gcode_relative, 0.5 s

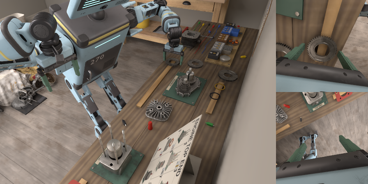R 319 -343 344, 0 0 -100, 0 -100 0, 110. L 291 424 26, -1 1 -100, -98 -22 0, 110. Base. Camera 943 -574 800, -53 52 -67, 73 68 -5

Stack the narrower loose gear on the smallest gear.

T2 G91 G1 X0.0 Y0.0 Z0.0 A0.0 B0.0 C0.0 S77.0
